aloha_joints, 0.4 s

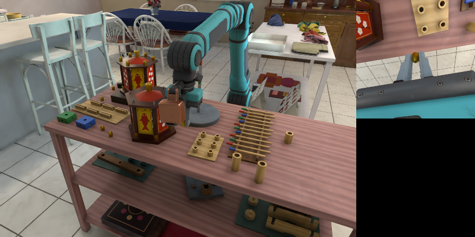R joints 5 22 77 0 81 -6, 870 -76 908, 0 0 -100, -1 100 0, 16. Camera 1522 172 1336, -79 -33 -51, -38 93 0
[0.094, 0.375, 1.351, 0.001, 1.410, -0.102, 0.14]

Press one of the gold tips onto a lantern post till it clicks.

[0.215, 0.345, 1.280, -0.002, 1.519, -0.273, 0.00]
